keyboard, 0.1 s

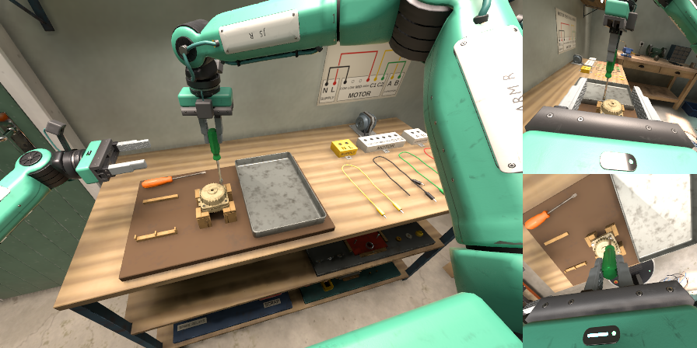R -121 304 464, 0 100 1, 100 0 2, 21. L -291 322 421, 97 -2 26, 26 0 -97, 75. Base. Camera 581, 0 68 73, 100 0 0

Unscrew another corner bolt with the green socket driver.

R> x21
